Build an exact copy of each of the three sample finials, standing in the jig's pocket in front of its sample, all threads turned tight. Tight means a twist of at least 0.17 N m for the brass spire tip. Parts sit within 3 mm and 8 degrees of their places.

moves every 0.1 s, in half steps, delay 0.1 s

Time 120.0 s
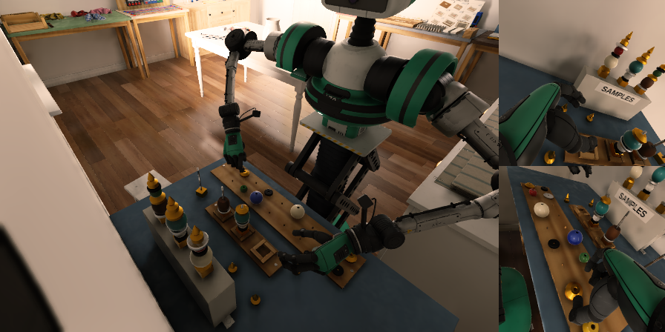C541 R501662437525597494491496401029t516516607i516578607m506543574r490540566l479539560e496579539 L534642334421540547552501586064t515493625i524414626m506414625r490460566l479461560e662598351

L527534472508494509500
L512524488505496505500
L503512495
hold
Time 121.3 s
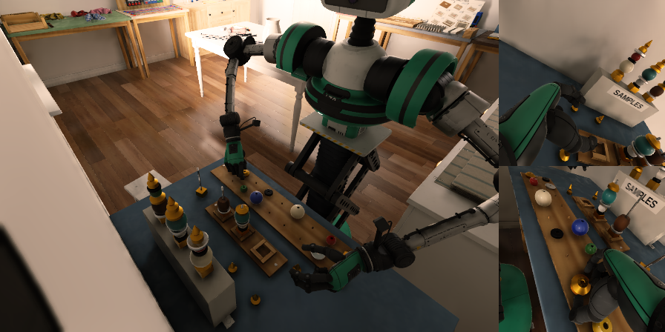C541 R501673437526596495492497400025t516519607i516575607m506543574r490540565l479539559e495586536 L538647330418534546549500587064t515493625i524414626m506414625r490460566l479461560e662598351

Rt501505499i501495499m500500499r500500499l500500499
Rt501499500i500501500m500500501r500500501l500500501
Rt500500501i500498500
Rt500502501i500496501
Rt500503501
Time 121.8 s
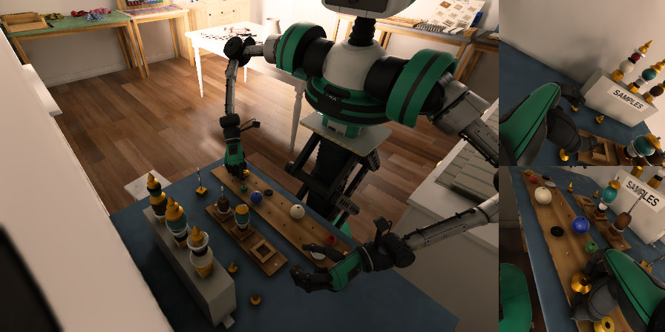C541 R501674437526597495491497400022t517521606i517573607m506544574r490540566l478539559e495586536 L538647330418534546549500587064t515493625i524414626m506414625r490460566l479461560e662598351

Rt500504500i500498500
Rt500503499i501498499
Rt500508498i501493497m500500497r500501498l500500498
Rt500513497i502488495r500500497l501500497
Rt500514496i502487494m500500497
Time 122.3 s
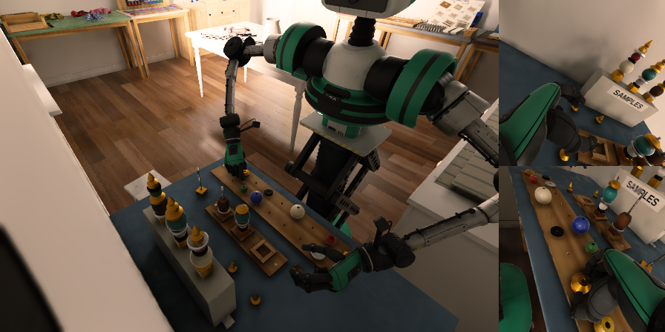C541 R501674437526597495491497400020t517522606i517570607m506544572r490541564l479539558e495586536 L538647330418534546549500587064t515493625i524414626m506414625r490460566l479461560e662598351

Rt501515496i503486495m500500497r500500497l501501497
Ri502486495m500500497r500500497
Rm500500497l500500498
Rm500500497r500500497l500500498
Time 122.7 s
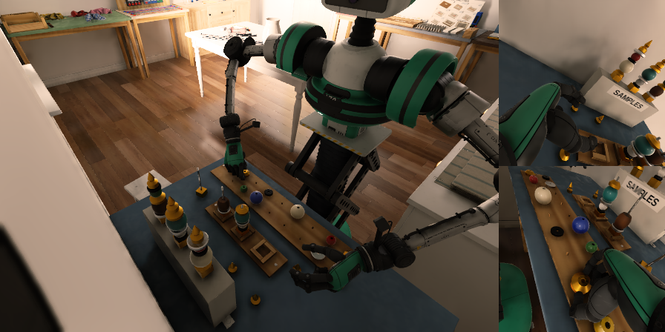C541 R501674437526597495491497400019t517522606i517570608m506544568r491540561l479540555e495586536 L538647330418534546549500587064t515493625i524414626m506414625r490460566l479461560e662598351

hold
Rm500500497r499501497l500501498
R500494500
R500480498500502500500m500500497l500501498
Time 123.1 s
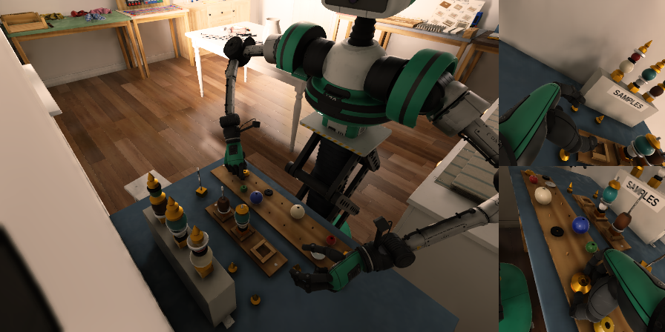C541 R501673437526597495491497400019t517522607i517570608m506544565r490541558l479540553e495586536 L538647330418534546549500587064t515493625i524414626m506414625r490460566l479461560e662598351

R493456485500508500500t501513495i502488495m500501498r500501498
R483434467500516500500t500509497i501492497l500501499
R473422444500526500500t500507498i501494498m500501499r500501499l500501499
R463422426500534500500t500508497r500502499
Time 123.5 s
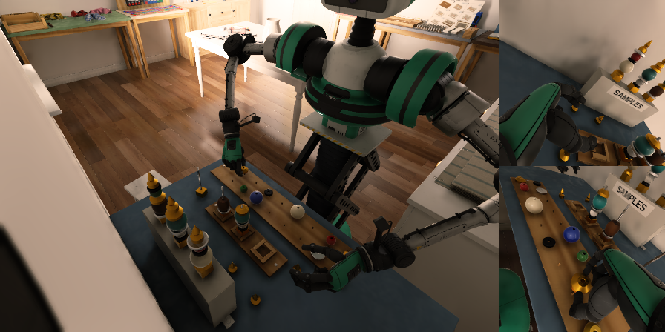C541 R498662431525597492481497402020t517522607i517570608m506545563r490542556l478542551e494584536 L538647330418534546549500587064t515493625i524414626m506414625r490460566l479461560e662598351

R458430412500538500500
R456436409500542500500t501509497i501492497e472536448
R453442407500542500500t501510496i502490496
R453444405500542500500t501512496i502489495
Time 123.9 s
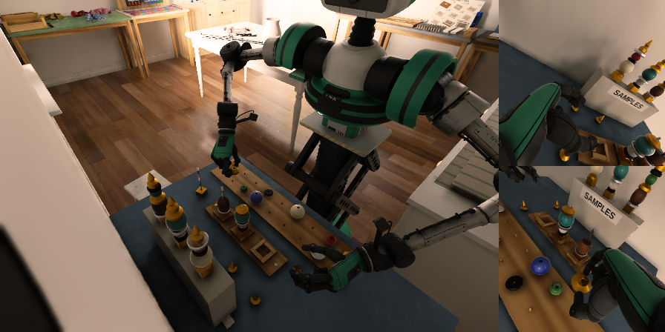C541 R489649413522596486455497411020t517523607i517570608m506545563r490543555l478542551e489591526 L538647330418534546549500587064t515493625i524414626m506414625r490460566l479461560e662598351

R456448409500538500500t501513496i502487495
R460454418498532502500t501515495i502486494
R469466433500524502500
R478476451500516502500
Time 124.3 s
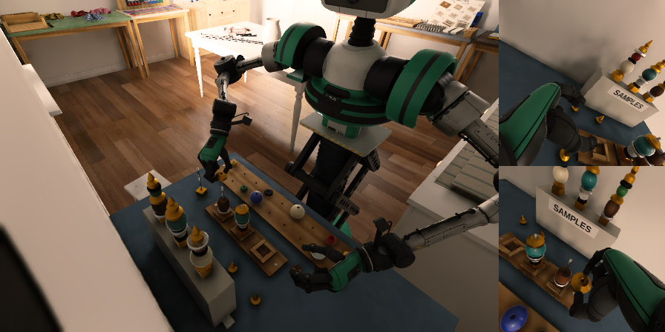C541 R481640396518596481436497423020t517523607i517570608m506545563r490543555l478542551e485598510 L538647330418534546549500587064t515493625i524414626m506414625r490460566l479461560e662598351

R486486470500510500500
R491492485 L500498502
R497496494t501511496i501490496
Rt501507497i501494498
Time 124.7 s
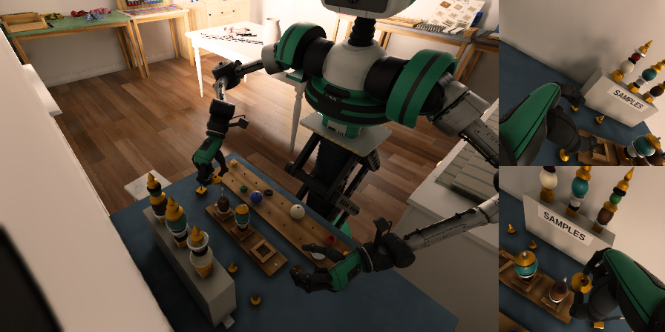C541 R479638392518596480432497426020t517523607i517570608m506545563r490543555l478542551e484600505 L538647330418534546549500587064t515493625i524414626m506414625r490460566l479461560e663598351

hold
hold
R509502492
R515504485
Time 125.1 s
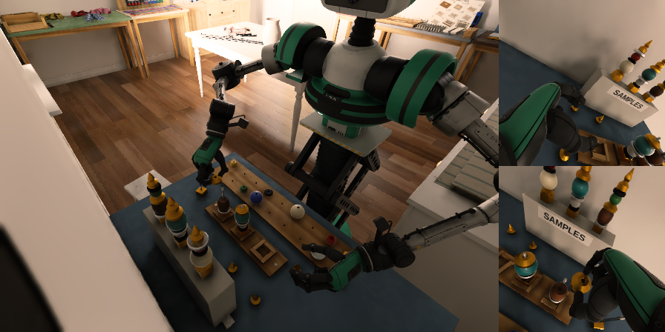C541 R479638392518596480433497426020t517523607i517570608m506545563r490543555l478542551e484600505 L538647330418534546549500587064t515493625i524414626m506414625r490460566l479461560e663598351

R522506479
R522504479
R519504484
R510504490
